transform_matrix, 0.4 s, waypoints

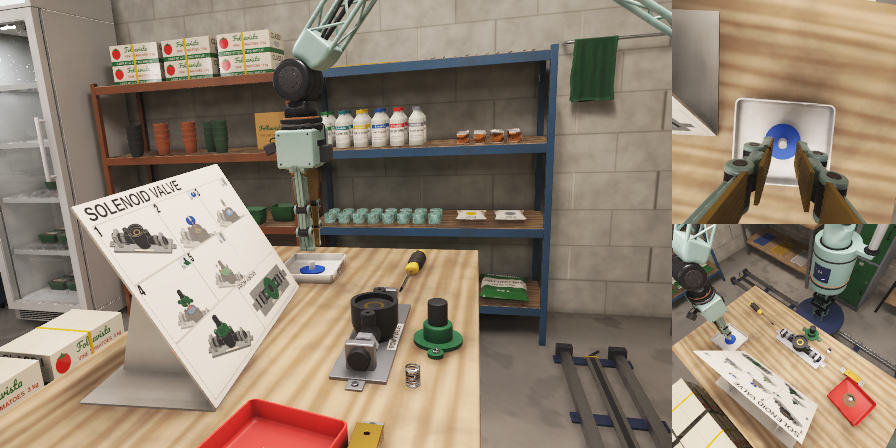R 874 -52 81, 0 0 -100, 0 -100 0, 29. Camera 520 949 362, 27 -93 -23, -96 -27 -6
matrix: 1.000 -0.001 0.001 0.874 -0.001 -1.000 -0.001 -0.052 0.001 0.001 -1.000 0.081; gripper: 0.029

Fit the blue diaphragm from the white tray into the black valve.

matrix: 1.000 -0.001 0.002 0.873 -0.001 -1.000 -0.002 -0.050 0.002 0.002 -1.000 0.038
